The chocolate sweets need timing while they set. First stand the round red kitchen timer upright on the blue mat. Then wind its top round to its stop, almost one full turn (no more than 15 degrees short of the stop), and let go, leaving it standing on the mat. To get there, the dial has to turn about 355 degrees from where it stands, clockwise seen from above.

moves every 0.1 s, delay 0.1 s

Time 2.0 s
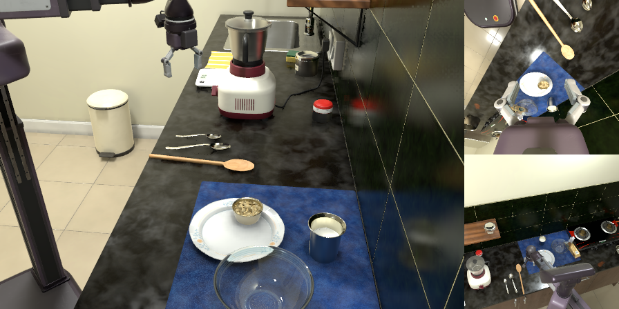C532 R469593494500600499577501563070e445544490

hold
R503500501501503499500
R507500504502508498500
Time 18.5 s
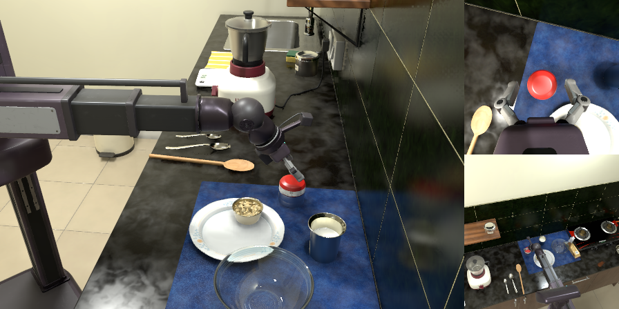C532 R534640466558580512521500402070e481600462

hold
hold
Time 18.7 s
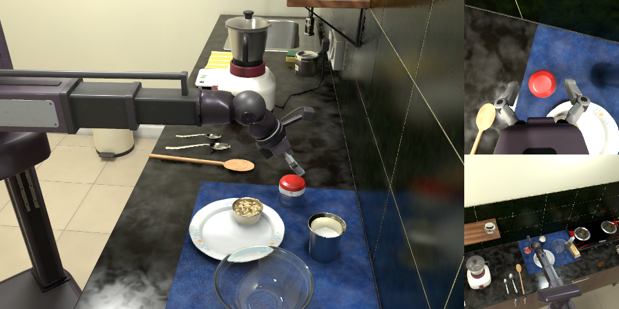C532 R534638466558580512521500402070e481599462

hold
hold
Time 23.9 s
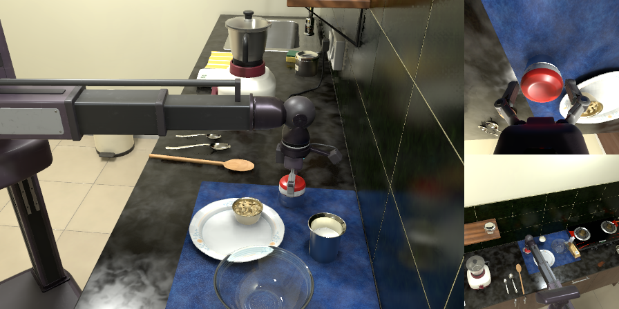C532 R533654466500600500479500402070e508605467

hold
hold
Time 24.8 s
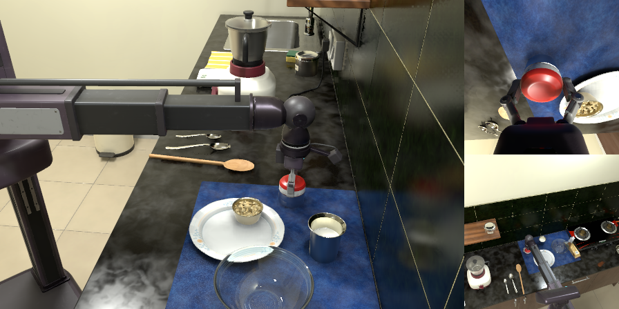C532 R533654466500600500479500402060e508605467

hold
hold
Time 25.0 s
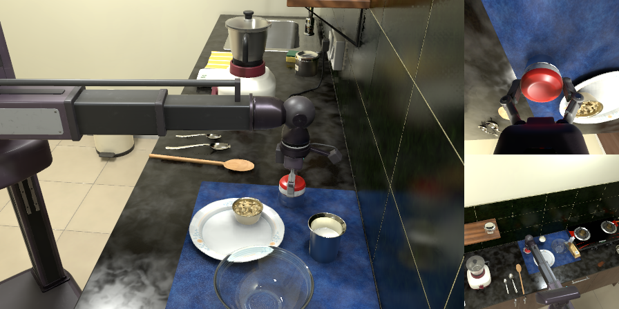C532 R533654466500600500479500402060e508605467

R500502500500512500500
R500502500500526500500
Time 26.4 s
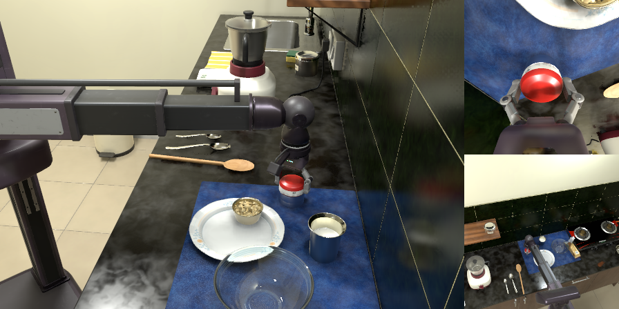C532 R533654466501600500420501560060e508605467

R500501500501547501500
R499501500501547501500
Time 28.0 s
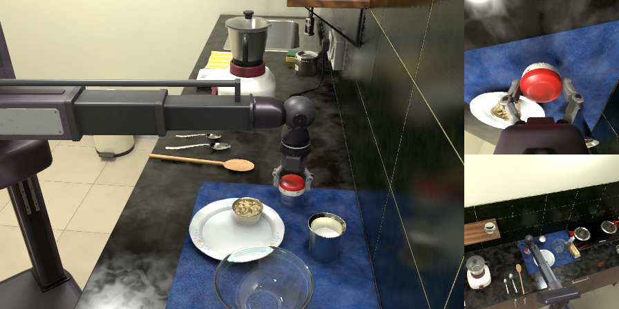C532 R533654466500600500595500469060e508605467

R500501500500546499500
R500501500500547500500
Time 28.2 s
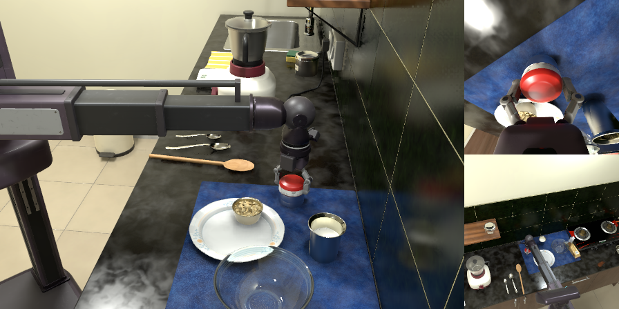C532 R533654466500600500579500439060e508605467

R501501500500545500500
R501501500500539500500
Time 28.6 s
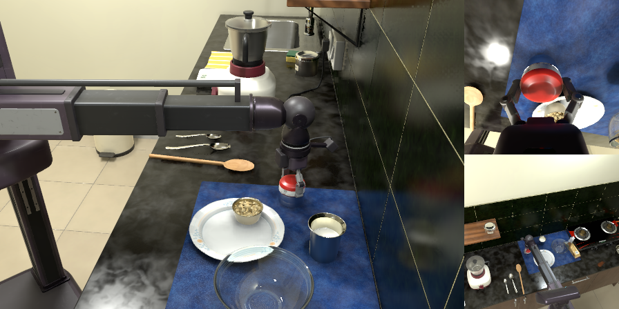C532 R533654466500600500525500403061e508605467

hold
R499500500500501500500
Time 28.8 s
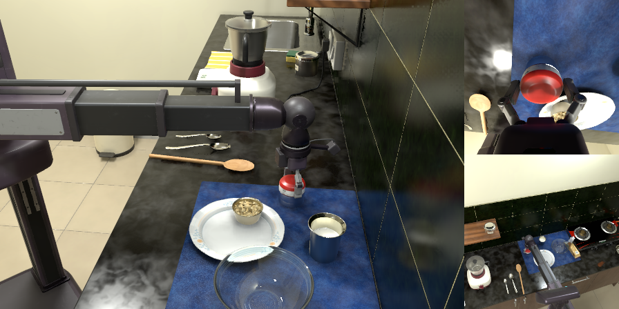C532 R533654466501600500521500402069e508605467

hold
hold
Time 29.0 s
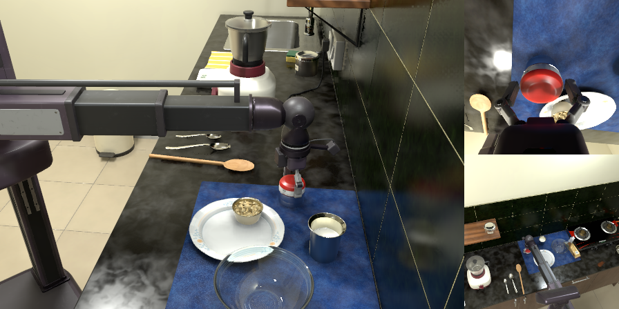C532 R533654466500600500520500402070e508605467

hold
R500499500500485500500
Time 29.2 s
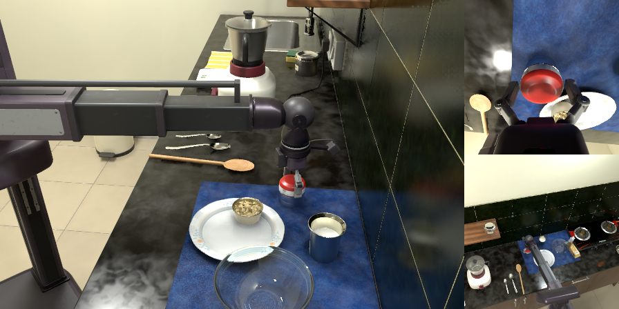C532 R533654466500600500520500402070e508605467

R500500500500471500500
R500500500500466500500
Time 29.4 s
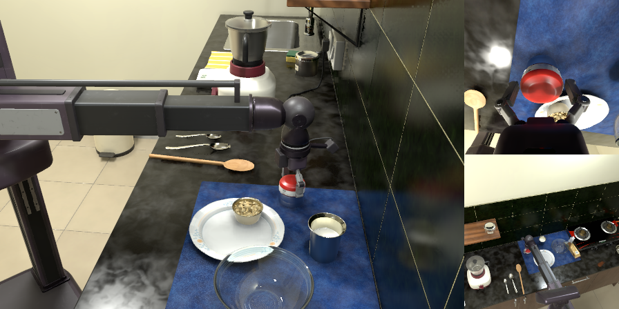C532 R533654466500600500541500409070e508605467

R500500500500468500500
R500499500500480500500
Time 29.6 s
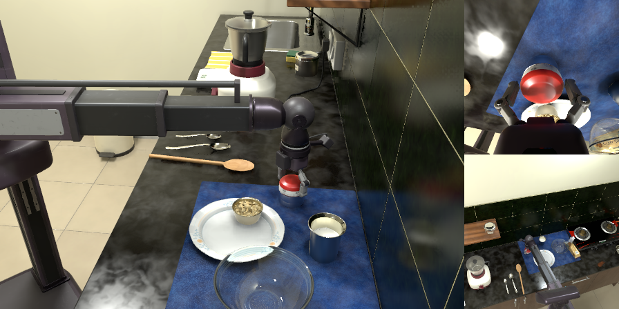C532 R533654466500600500558500418070e508605467

hold
hold
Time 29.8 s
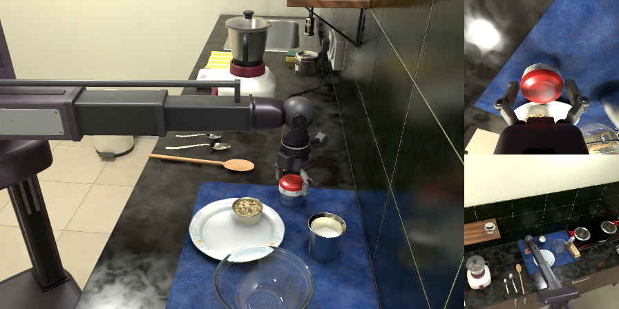C532 R533654466500600500567500426070e508605467

R500500499500500500480
hold
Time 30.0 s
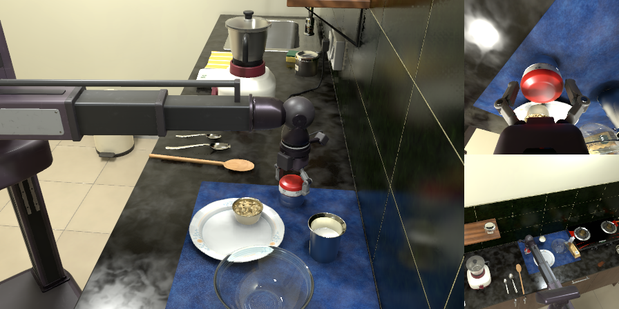C532 R533654466500600500567500426070e508605467

R500500500
hold
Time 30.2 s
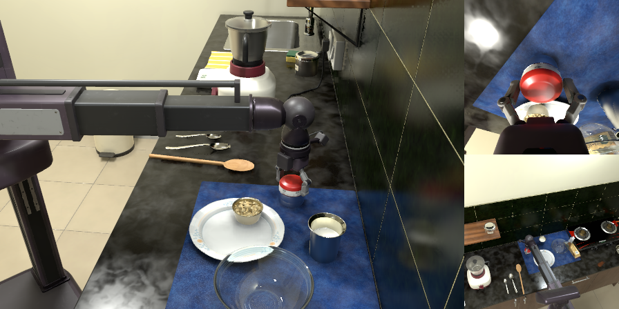C532 R533654466500600500567500426062e508605467

hold
hold
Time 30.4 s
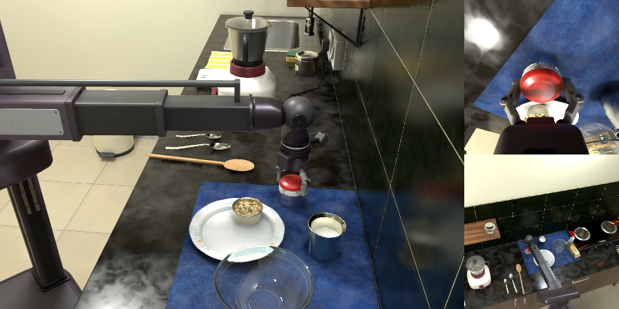C532 R533654466500600500567500426061e508605467

R501501500500502500500
R501501500500508500500
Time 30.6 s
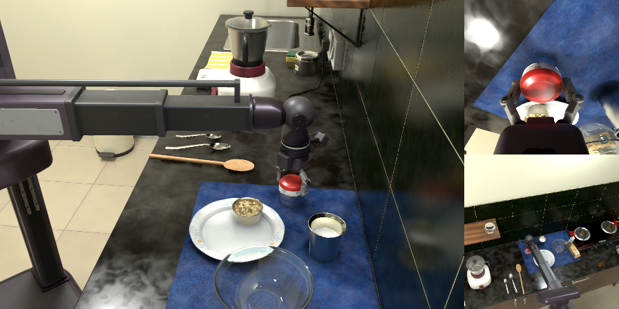C532 R533654466500600500566500425061e508605467

R501501500500516500500
R501501500500524500500
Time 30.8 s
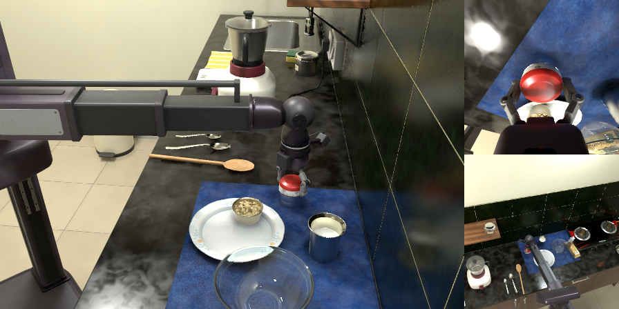C532 R533654466500600500557500418061e508605467

R501500500500528500500
R501500500500526500500
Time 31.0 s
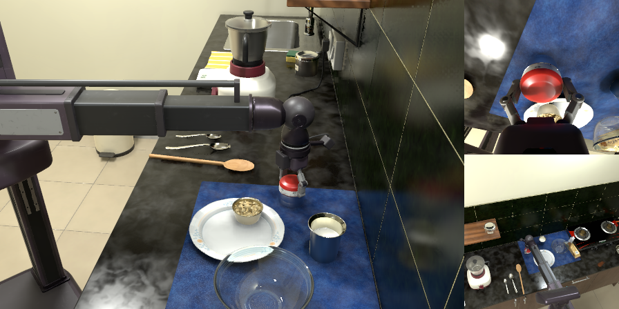C532 R533654466500600500539500408061e508605467

R501501500500521500510
R500501500500512500500
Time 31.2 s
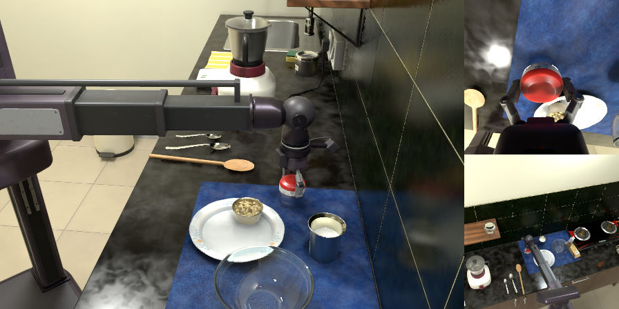C532 R533654466500600500524500403062e508605467

hold
R500499500
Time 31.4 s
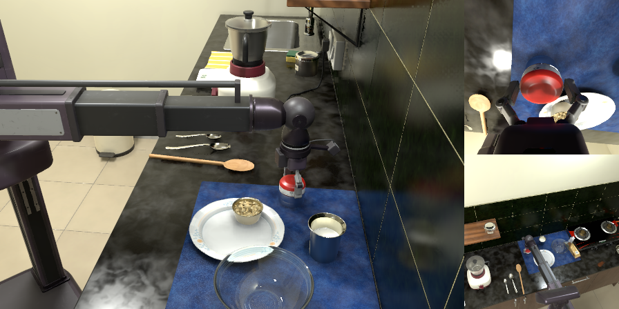C532 R533654466500600500520500402070e508605467

hold
hold
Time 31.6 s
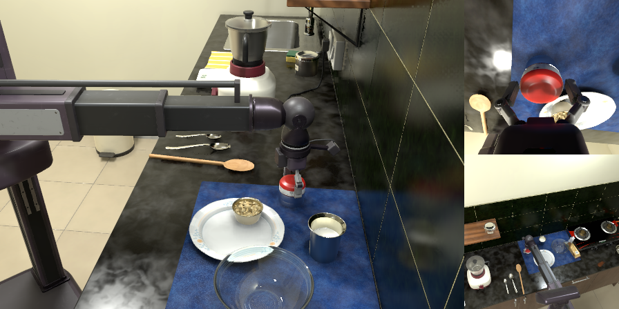C532 R533654466500600500520499402070e508605467

R500499500
R500494500e500495499
R500487500e500487499
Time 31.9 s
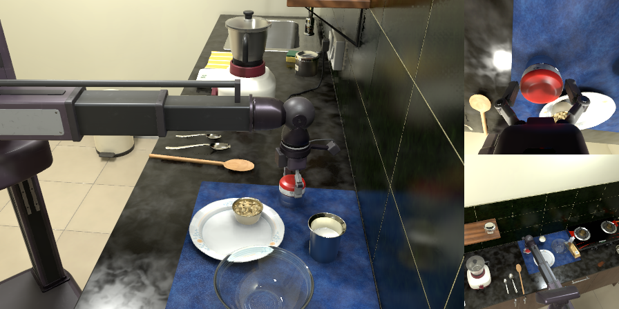C532 R533654466500600500520499402070e508604467

R500479500e500481499
R500473500e500478499
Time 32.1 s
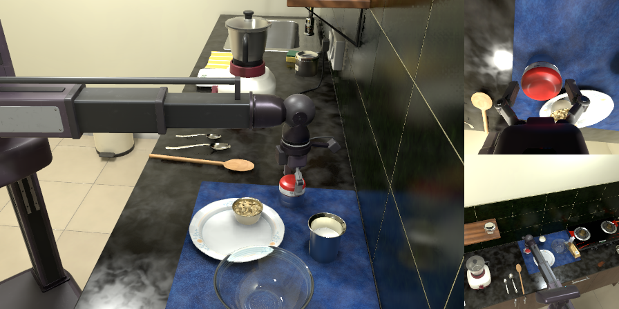C532 R533650466500600500520500402070e508600467

R500471500e500478499
R500472500e500478499
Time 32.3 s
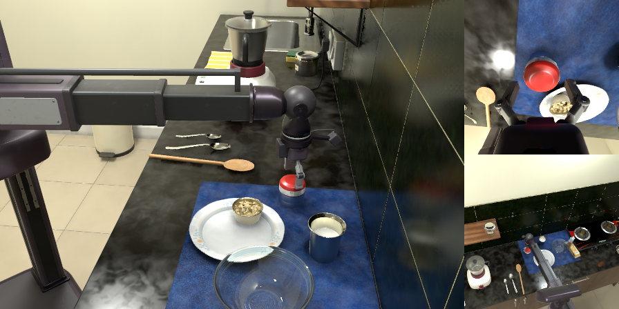C532 R533645466500600500520500402070e508595467

R500474500e500478499
R500481500e500481499
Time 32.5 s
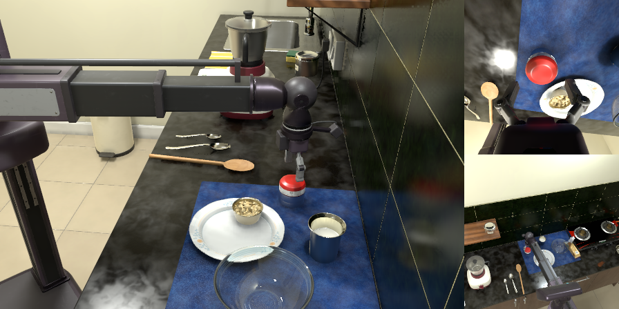C532 R533641466500600500520500402070e508593467

R500490500e500490499
hold
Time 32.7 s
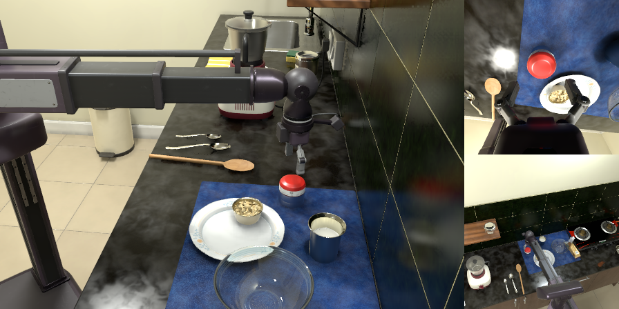C532 R533636466500600500520500402070e508587467

R500501500
hold
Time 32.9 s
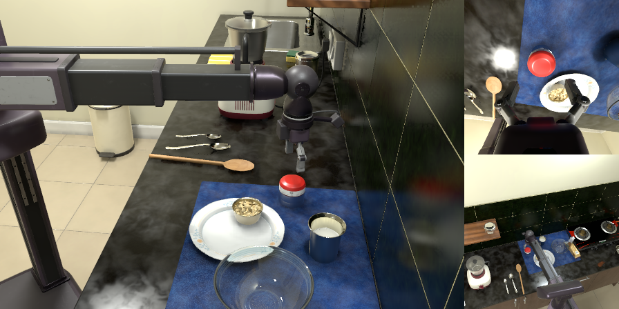C532 R533636466500600500520500402070e508588467

hold
hold
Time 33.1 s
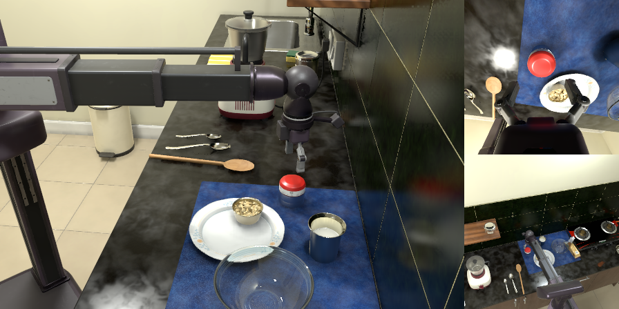C532 R533636466500600500520499402070e508588467

hold
hold
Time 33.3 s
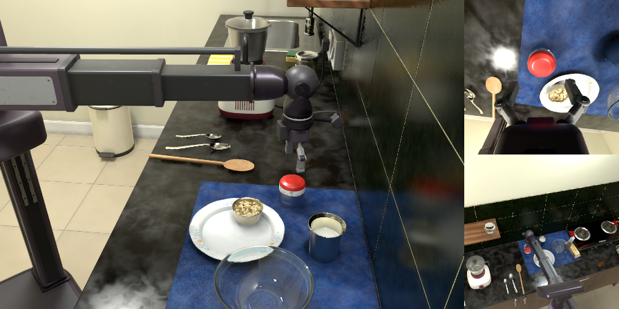C532 R533637466500600500520499402070e508588467

hold
hold
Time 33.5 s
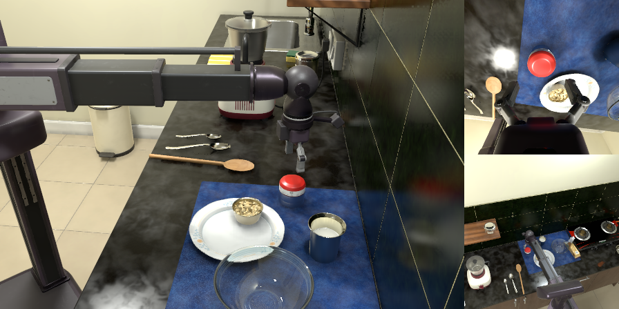C532 R533636466500600500520499402070e508588467

hold
hold
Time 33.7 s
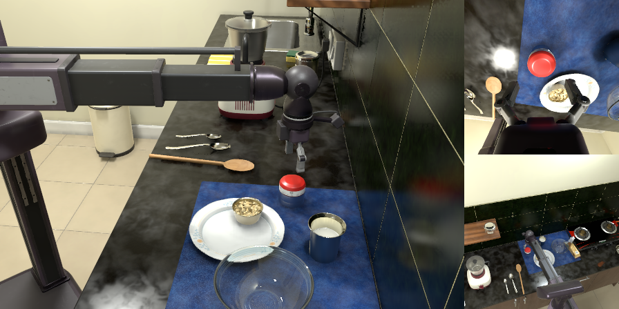C532 R533636466500600500520499402070e508588467

done
